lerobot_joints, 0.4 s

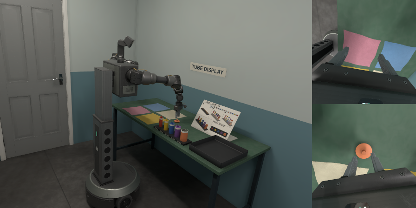R joints 86 12 -124 60 -57 13 32, 620 -205 866, 0 0 -100, -93 -36 0, 40. L joints 110 59 -119 119 -75 4 59, 431 401 1031, 0 0 -100, 100 1 0, 88. Torso joints 827. Base. Camera -842 -1748 1636, 58 76 -30, 81 -58 7
{"right_j1.pos": 85.6, "right_j2.pos": 12.3, "right_j3.pos": -123.7, "right_j4.pos": 60.2, "right_j5.pos": -57.2, "right_j6.pos": 12.5, "right_j7.pos": 31.8, "right_grip.pos": 37, "left_j1.pos": 110.3, "left_j2.pos": 59.2, "left_j3.pos": -118.7, "left_j4.pos": 119.5, "left_j5.pos": -75.3, "left_j6.pos": 3.6, "left_j7.pos": 58.5, "left_grip.pos": 80, "t1.pos": 826.9, "forward.pos": 0.0, "left.pos": 0.0, "turn_left.pos": 0.0}

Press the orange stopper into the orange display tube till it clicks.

{"right_j1.pos": 84.9, "right_j2.pos": 12.2, "right_j3.pos": -123.8, "right_j4.pos": 59.7, "right_j5.pos": -56.7, "right_j6.pos": 12.2, "right_j7.pos": 31.6, "right_grip.pos": 37, "left_j1.pos": 110.3, "left_j2.pos": 59.1, "left_j3.pos": -118.7, "left_j4.pos": 119.5, "left_j5.pos": -75.3, "left_j6.pos": 3.6, "left_j7.pos": 58.5, "left_grip.pos": 80, "t1.pos": 826.9, "forward.pos": 0.0, "left.pos": 0.0, "turn_left.pos": 0.0}
